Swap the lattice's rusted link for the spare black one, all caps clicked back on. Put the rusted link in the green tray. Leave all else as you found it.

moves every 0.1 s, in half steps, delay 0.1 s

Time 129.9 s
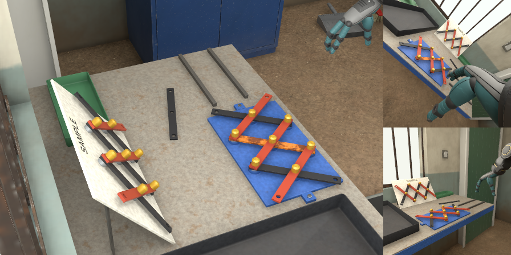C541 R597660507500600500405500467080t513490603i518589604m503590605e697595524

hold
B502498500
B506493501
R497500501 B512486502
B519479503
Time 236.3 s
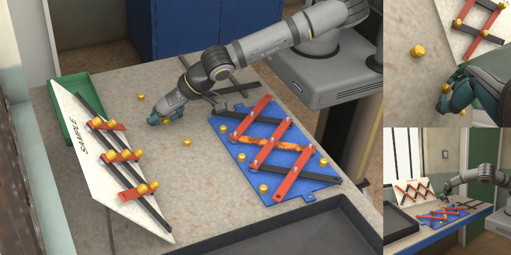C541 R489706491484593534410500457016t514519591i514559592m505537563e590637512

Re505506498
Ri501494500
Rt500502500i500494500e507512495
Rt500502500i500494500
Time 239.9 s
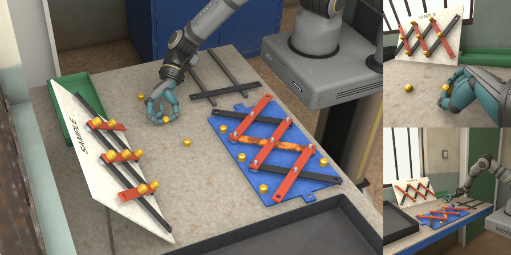C541 R490705488529564429408500462004t514526590i515548592m505537553e555622536

Rt501507497i501493496m500501499
Rt500502499i500497499m500501500
Rt500499500i500501500m500499500
Rt500498500i500501500m500499501
Rt500498500i500501499
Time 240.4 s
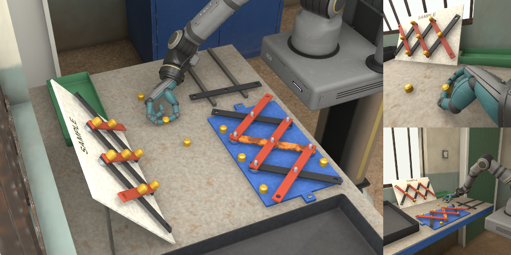C541 R490705488529564429408500462006t514525590i515550592m505537553e555622536

Rt500497500i500502499
Rt499494500i499507499m500500501
Rt499490501i499512500m500500504
Rt499494500i499509500m500500505
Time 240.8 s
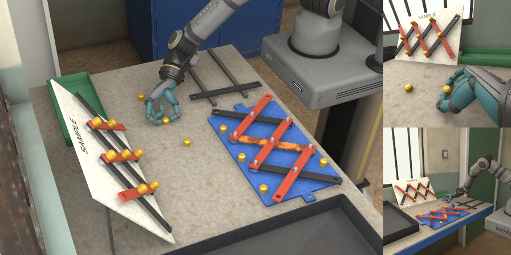C541 R490705488529564429408500462016t514518591i514557591m505537555e555622536

Rt500499500m500500505
R499496502m500500505
R498484504
R497472505502500501500
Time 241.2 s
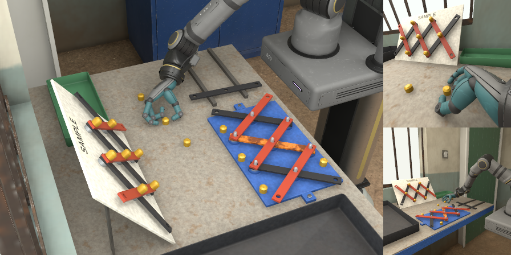C541 R490705488529564429408500462019t513517591i514562591m505536561e556622537

R497468505511500505500e524478501
R500474504522500510500
R501482503533500514500
R500488500539500516500
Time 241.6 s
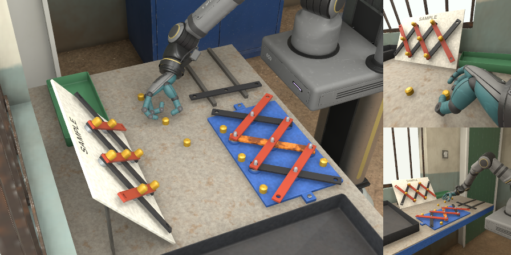C541 R490701489527571435408500462019t513517590i514562591m505536562e560618537

R500490500542500518500
R501492498544500519500
R501492498546500520500
R499492497546500520500
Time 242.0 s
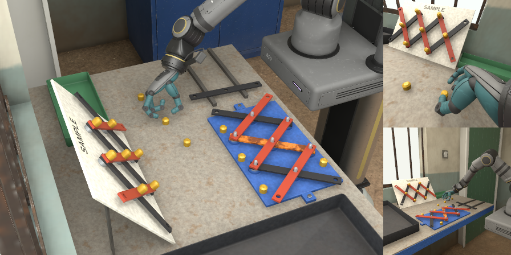C541 R490701489520586453408500462019t513517590i514562591m505536562e566615535

R499492497546500520500
R499494497546500520500
R501494498544500519500
R501496498544500519500
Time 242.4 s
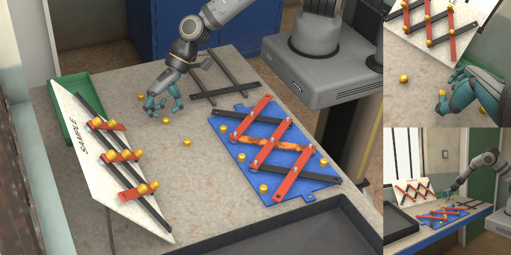C541 R490700489511596474408500462019t513517590i514562591m505536562e572614532

R501496498544500519500
R499496497544500519500
R499496497532500516500
hold
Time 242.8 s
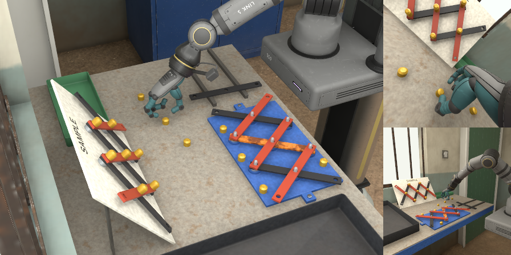C541 R490700490502600496408500462019t513517590i514562591m505536562e580619524

hold
hold
hold
hold
R499482502
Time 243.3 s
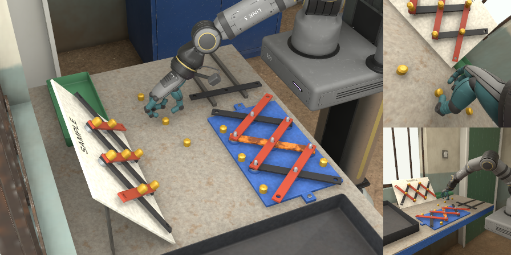C541 R490700490500600500408500462019t513517590i514562591m505536562e582620523

R499466502
R499448502
R499444502
R499456502
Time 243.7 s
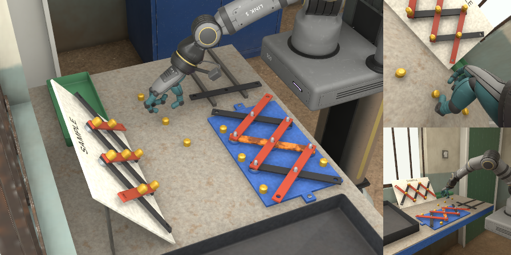C541 R490694490500600500408499462019t513517590i514562591m505536562e583619523

hold
hold
hold
hold
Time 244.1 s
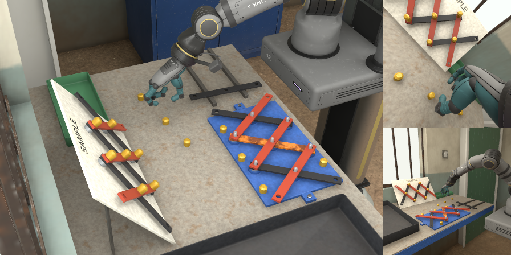C541 R490691490500600500408500462019t513517590i514562591m505536562e584619524

hold
Rt500500501i500501502m500500501
Rt501496506i500507508m499501510
Rt501486513i502517513m499510528
Rt501477512i504521511m499533540
Rt500477506i506518504m501550531
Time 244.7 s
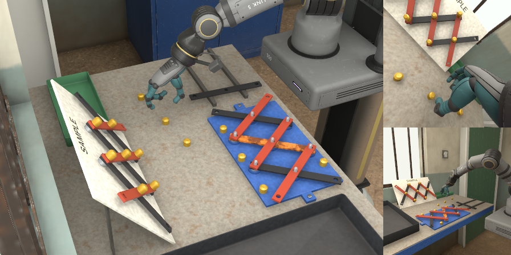C541 R490691490500600500408500462045t515504603i515579605m504545590e584619524

Rt498485500i503508500m501538516
Ri503503499m501526502
hold
hold
